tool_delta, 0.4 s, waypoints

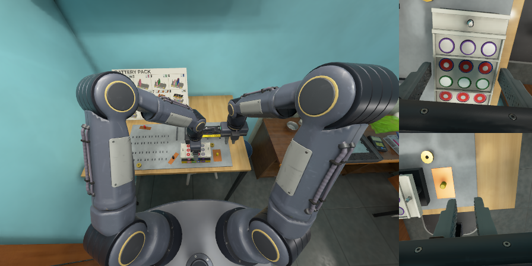R 144 603 387, 0 100 0, 100 0 4, 23. L -19 662 375, 0 100 0, 4 0 -100, 90. Base. Camera 742, 0 81 59, 100 0 0

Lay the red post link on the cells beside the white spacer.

R500500500 L499499486500500500501 B500500500
